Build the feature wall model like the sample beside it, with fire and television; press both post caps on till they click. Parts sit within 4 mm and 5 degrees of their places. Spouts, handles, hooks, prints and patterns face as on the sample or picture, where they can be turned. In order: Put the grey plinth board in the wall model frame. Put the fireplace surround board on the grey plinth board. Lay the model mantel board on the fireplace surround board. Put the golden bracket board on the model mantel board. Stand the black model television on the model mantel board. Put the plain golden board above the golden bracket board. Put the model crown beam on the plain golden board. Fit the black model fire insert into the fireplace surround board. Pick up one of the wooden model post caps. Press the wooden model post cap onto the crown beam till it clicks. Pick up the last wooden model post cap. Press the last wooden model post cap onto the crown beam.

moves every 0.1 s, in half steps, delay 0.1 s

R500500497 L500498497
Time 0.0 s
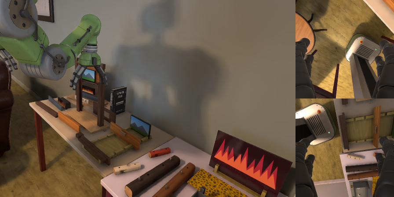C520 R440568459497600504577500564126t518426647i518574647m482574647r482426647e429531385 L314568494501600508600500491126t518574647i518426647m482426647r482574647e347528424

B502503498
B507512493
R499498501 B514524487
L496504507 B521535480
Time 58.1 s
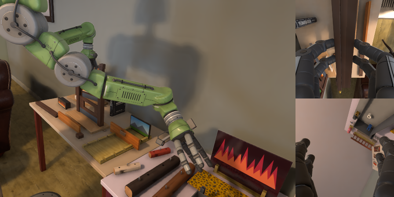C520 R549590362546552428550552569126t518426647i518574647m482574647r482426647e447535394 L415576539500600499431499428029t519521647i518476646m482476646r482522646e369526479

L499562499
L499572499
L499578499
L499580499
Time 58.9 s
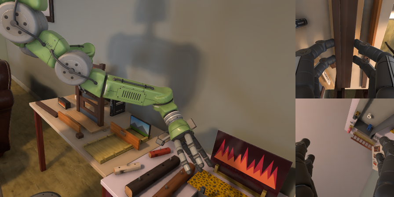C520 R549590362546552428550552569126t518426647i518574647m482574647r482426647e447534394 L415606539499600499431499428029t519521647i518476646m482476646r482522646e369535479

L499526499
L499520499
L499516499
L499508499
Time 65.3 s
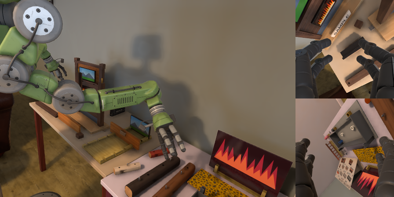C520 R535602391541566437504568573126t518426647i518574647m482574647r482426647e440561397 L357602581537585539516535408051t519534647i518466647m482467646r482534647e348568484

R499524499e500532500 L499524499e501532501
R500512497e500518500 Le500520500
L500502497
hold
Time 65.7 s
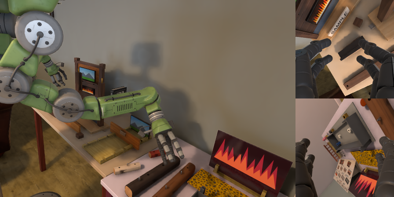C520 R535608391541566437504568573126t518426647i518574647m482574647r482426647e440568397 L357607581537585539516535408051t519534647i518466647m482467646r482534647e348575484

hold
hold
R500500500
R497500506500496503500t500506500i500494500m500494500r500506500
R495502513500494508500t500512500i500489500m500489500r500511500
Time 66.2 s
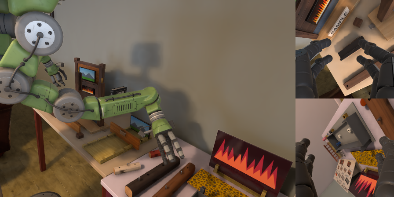C520 R535608391541566437503568573126t518426647i518573647m482573647r482427647e440568397 L357607581537585538516535408051t519534647i518466647m482467646r482534647e348575484

R492504521497490514500t500511500i500489500m500489500r500511500
R492504529497486520500t500509499i500489499m500489499r500511499
R489504538496480525500t500506500i500489500m500489500r500511500
R487506545496478528500t500505500i500489500m500489500r500511500
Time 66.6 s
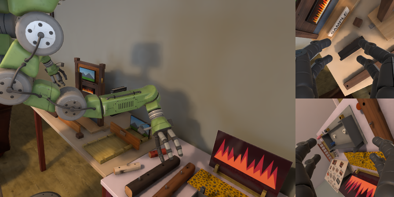C520 R534609397538570439489569572102t518440647i518558647m482558647r482442647e441567399 L357607581537585538516535408051t519534647i518466647m482467646r482534647e348575484

R486508546495476530500t500505500i500488500m500488500r500512500
R486506546496476528500t500507500i500489500m500489500r500511500
R486506546496476528500t500508500i500489500m500489500r500511500
R487506545496476528500t500509500i500488500m500488500r500512500e515494519
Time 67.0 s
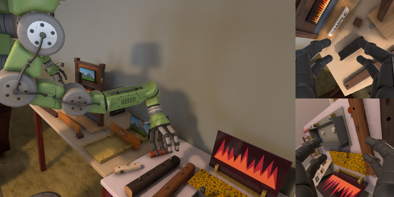C520 R531610407533575443462566565081t518448647i518545647m482545647r482455647e444564402 L357607581537585538516535408051t519534647i518466647m482467646r482534647e348575484

R487506548498474527500t500509500i500488500m500488500r500512500e515494519
R487506548498474527500t500509500i500489500m500489500r500511500e515492519
R486506546499474528500t500508500i500495500m500495500r500505500
R486508543501474527500t500511500i500496500m500496500r500504500
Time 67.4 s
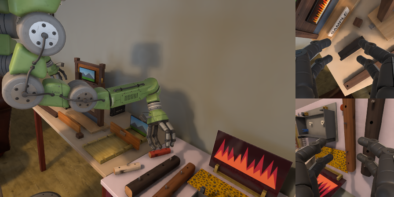C520 R528612418528580447438557554056t518459647i518531647m482531647r482468647e448562406 L357607581537585538516535408051t519534647i518466647m482467646r482534647e348575484

R486506546501472524500t500501500
R482506548501472524500t500509498i500483496m500483496r500517496
R480506546502472526500t500503500i500499500m500499500r500501500
R479508548504472524500t500505500
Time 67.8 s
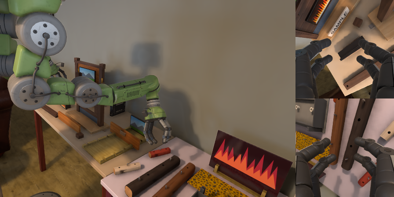C520 R525614429522585452419543539038t518468646i518522645m482522645r482478645e450559410 L357607581537585538516535408051t519534647i518466647m482467646r482534647e348575484

R475508546505470523500
R472508549505470523500t500502500
R469508549505470520500
R466508549507468519500
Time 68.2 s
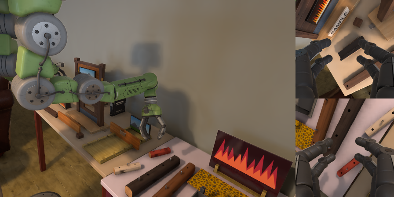C520 R518616441517590460405526518041t518471646i518528647m482528647r482472647e451557414 L357607581537585538516535408051t519534647i518466647m482467646r482534647e348575484

R463508546508468520500
R462510547508468520500
R459510550509468519500
R458510548511468517500e490496507
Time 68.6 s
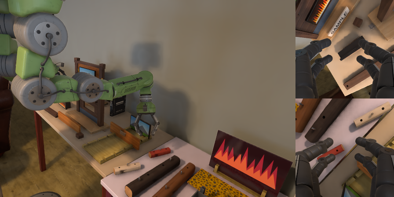C520 R511618451513594468401513498041t518471646i518528647m482528647r482472647e450556415 L357607581537585538516535408051t519534647i518466647m482467646r482534647e348575484

R456510547511468514500e489498505
R455512548511468514500e490502507
R456512550511468514500e490504507
R458508548512466513500e491504508
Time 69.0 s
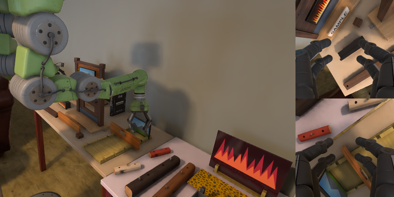C520 R502621463509597477403503474041t518471646i518528647m482528647r482472647e448556417 L357608581537585538516535408051t519534647i518466647m482467646r482534647e348575484

R458510548512466513500e491502505
R458510548514466512500
R458510548512466510500
R456510547512466510500
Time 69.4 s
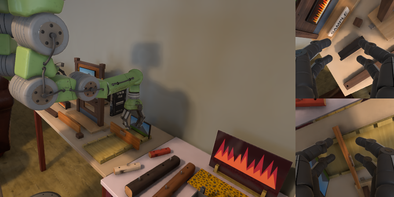C520 R493623474505599488413498451041t518471646i518528647m482528647r482472647e446557418 L357607581537585538516535408051t519534647i518466647m482467646r482534647e348575484

R459508547514468509500
R461512543513470507500
R467522534511474506500
R477532525508482503500
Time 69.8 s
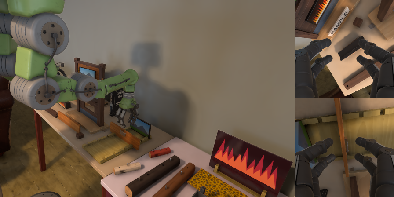C520 R484626485501600497427498431041t518471646i518528647m482528647r482472647e444558420 L357608581537585538516535408051t519534647i518466647m482467646r482534647e348575484

R488530514507490502500
R496524504
R500514497
R500504497500500500500
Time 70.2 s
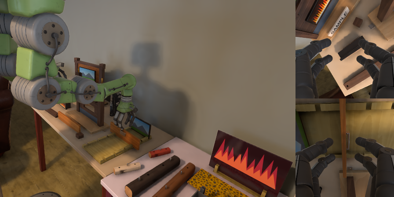C520 R482632488500600500432500427041t518471646i518528647m482528647r482472647e443561421 L357608581537585538516535408051t519534647i518466647m482467646r482534647e348575484

hold
R500498497
hold
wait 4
R502508496t500501500i500499500m500499500r500501500
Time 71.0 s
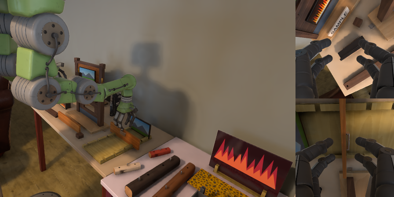C520 R482632488500600500432500427041t518471646i518528647m482528647r482472647e443562421 L357608581537585538516535408051t519534647i518466647m482467646r482534647e348575484

R502518496501500499500t500505499i500491498m500491498r500509498
R502526496t500502500i500497500m500497500r500503500
R499530496t500503500i500495499m500495499r500505499
R500530494501500499500t500511497i500485495m500485495r500515495
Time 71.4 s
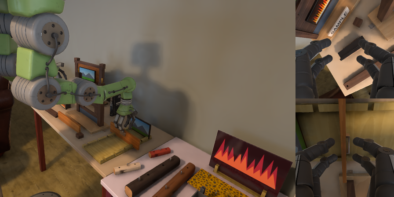C520 R482636487500600500432500427033t518474646i518524646m482524646r482476646e443563421 L357608581537585538516535408051t519534647i518466647m482467646r482534647e348575484

R500528497t500501500i500497500m500497500r500503500
R500524497t500498501i500505502m500505502r500495502
R500518497i500510503m500510503r500490503
Rr500494501
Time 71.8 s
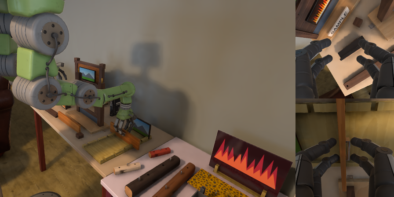C520 R482642487501600500432501427029t518477646i518521646m482521646r482479646e443566421 L357608581537585538516535408051t519534647i518466647m482467646r482534647e348575484

Ri500502500m500502500r500498500
R500500497t500502500i500497500m500497500r500503500
Rt500505500i500495500m500495500r500505500
Ri500495500m500495500r500505500
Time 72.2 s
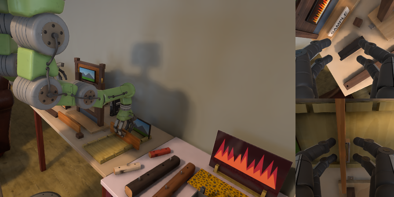C520 R482643487501600501432501427028t518478646i518522647m482522647r482478647e443566421 L357608581537585538516535408051t519534647i518466647m482467646r482534647e348575484

Rt500505500i500495500m500495500r500505500
Rt500505500i500495500m500495500r500505500
Rt500505500i500495500m500495500r500505500
Rt500505500i500495500m500495500r500505500
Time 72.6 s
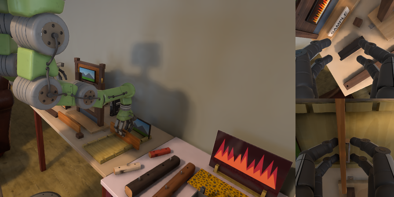C520 R482643487501600501432501427018t518483647i518517647m482517647r482483647e443566421 L357608581537585538516535408051t519534647i518466647m482467646r482534647e348575484

Rt500499500i500499500m500499500r500502500
Rt500507497i500489496m500489496r500511496
Rt500515493i500478490m500478490r500522490
Rt500521490i500471485m500471485r500529485
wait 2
R499486499
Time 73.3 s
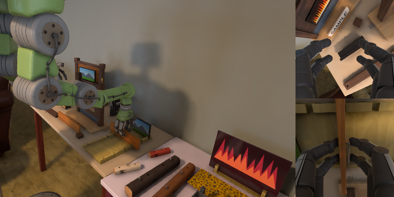C520 R482643487501600501432501427013t518486646i518515646m482515646r482485646e443566421 L357608581537585538516535408051t519534647i518466647m482467646r482534647e348575484

R499474499
R501462499
R501452499
R500446497
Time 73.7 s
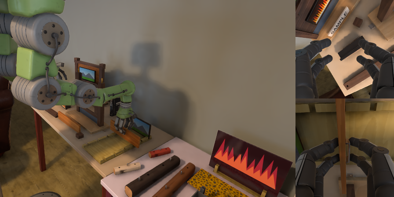C520 R482639487501600501432501427013t518486646i518515646m482515646r482485646e443565420 L357608581537585538516535408051t519534647i518466647m482467646r482534647e348575484

R499446499
R499458499e501478501 Le500502500
R500472497e501484501
R500486497e501492501
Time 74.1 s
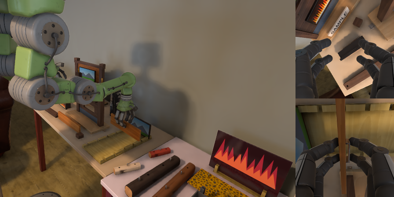C520 R482628487501600501432502427013t518486646i518515646m482515646r482485646e442561420 L357608581537585538516535408051t519534647i518466647m482467646r482534647e348575484

R500494497e501498501
Re501500501
hold
R501496499
R500484500
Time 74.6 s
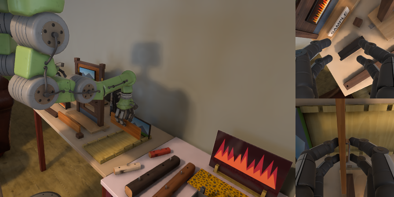C520 R482627487501600501432501427013t518486646i518515646m482515646r482485646e442560420 L357608581537585538516535408051t519534647i518466647m482467646r482534647e348575484

R500470503503500500500
R500452511506500500500
R501434521507500499500
R501418530509498497500e505480514
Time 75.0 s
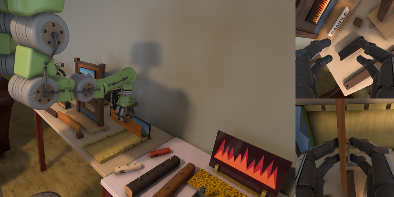C520 R482621488501600503432503427013t518486646i518515646m482515646r482485646e442558420 L357608581537585538516535408051t519534647i518466647m482467646r482534647e348575484

R501412533510498499500e508482520
R496414537508498500500e508482526
R492414544507498499500 Le500496500
R486418549507500499500
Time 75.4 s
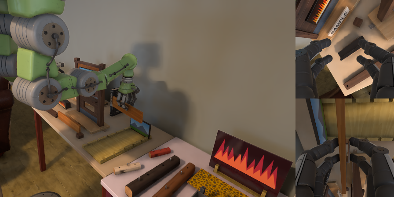C520 R482601497502599510433509426013t518486646i518515646m482515646r482485646e444552425 L357608581537585538516535408051t519534647i518466647m482467646r482534647e348576484

R479424553
R470432556
R467434561500502500500
R460442563500504500500
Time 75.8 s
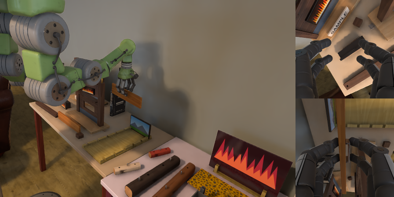C520 R478587508503599512433511427013t518486646i518515646m482515646r482485646e445545433 L357608581537585538516535408051t519534647i518466647m482467646r482534647e348575484

R453446564
R445452561499502501500
R439458558
R431464555497500500500
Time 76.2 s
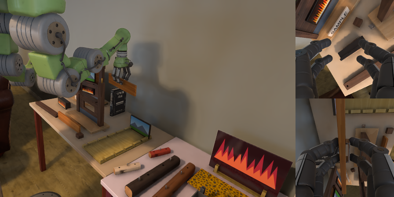C520 R468576522503599510431509428013t518486646i518515646m482515646r482485646e443535445 L357608581537585538516535408051t519534647i518466647m482467646r482534647e348575484

R426470550496500501500e473472556
R422472549496500501500e472476554 Le499498501
R420476546496500501500e469472551
R420478543496500501500e466464549
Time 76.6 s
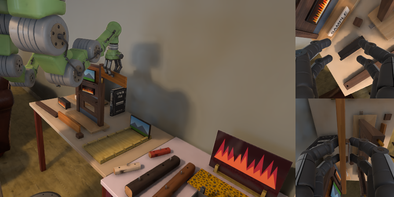C520 R453570534502600506431506428013t518486646i518515646m482515646r482485646e438529457 L357608581537585538516535408051t519534647i518466647m482467646r482534647e348576484

R417484540496500501500e463468546
R418484536497498503500e461468543
R421486530497498503500e461468537
R429488515
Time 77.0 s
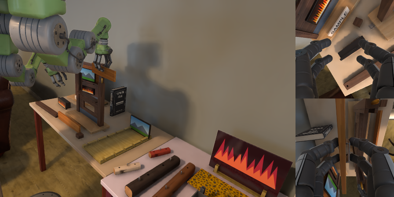C520 R435567544501600502431502427013t518486646i518515646m482515646r482485646e430521467 L357608581537585538516535408051t519534647i518466647m482467646r482534647e348575484

R438494495500500500500
R450500476
R457502466
R470504468
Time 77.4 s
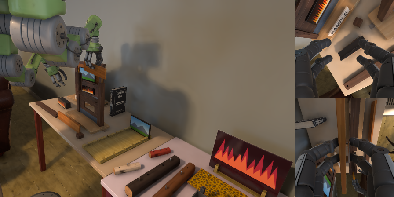C520 R420566544501600501432501427013t518486646i518515646m482515646r482485646e422521467 L357608581537585538516535408051t519534647i518466647m482467646r482534647e348575484

R481502477499500501500
R492500486
hold
hold
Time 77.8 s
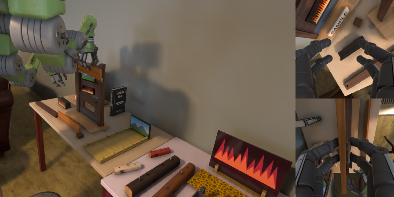C520 R416567541501600500432501427013t518486646i518515646m482515646r482485646e421523465 L357608581537585538516535408051t519534647i518466647m482467646r482534647e348575484

hold
R500504497501500499500
R500510497
R500514494501500499500
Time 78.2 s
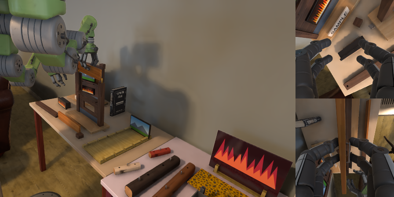C520 R417567541501600501432501427013t518486646i518515646m482515646r482485646e421523465 L357608581537585538516535408051t519534647i518466647m482467646r482534647e348575484

R502514496
R500514497
R500512497
hold
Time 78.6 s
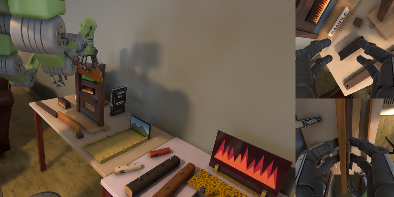C520 R417571541501600501432502427013t518486646i518515646m482515646r482486646e421526465 L357608581537585538516535408051t519534647i518466647m482467646r482534647e348575484

R500502497
hold
hold
hold
